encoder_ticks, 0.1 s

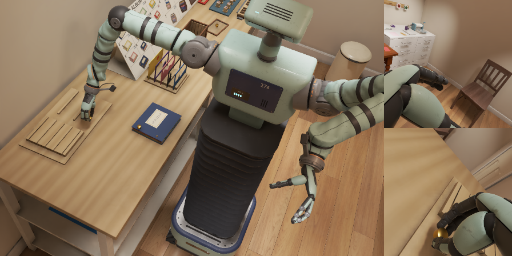R joints 27 102 -105 89 62 34 18, 201 -620 55, 0 0 -100, 100 0 0, 11, tips 13 27 104, 20 50 105, 5 50 105. L joints -20 145 32 126 -145 48 -7, 497 206 498, 68 -58 -44, -61 -78 9, 81, tips 13 10 103, 18 -89 104, 3 -89 105. Torso joints 341. Base. Camera 1059 99 1322, -62 -18 -76, -41 90 11
2356,3207,857,3055,2756,2439,2258,11,13,27,104,20,50,105,5,50,105,1819,3698,2415,3484,402,2590,1963,81,13,10,103,18,-89,104,3,-89,105,341,0,0,2048

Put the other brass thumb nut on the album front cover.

2358,3226,859,3077,2753,2433,2258,0,13,35,102,20,47,104,5,45,104,1820,3697,2414,3484,402,2590,1963,81,13,10,103,18,-89,104,3,-89,105,341,0,0,2048
